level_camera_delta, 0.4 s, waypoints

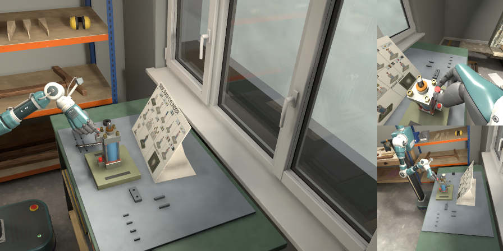R -325 903 1282, 53 80 27, 44 0 -90, 4, tips 15 33 125, 15 61 125, 7 44 66, -10 42 59, -21 41 53. Base. Camera 1920, 3 56 83, 100 -6 0

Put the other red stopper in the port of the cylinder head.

R499502500500500499496t500505499i500495499m500500500r500500500l500500500 B500499500
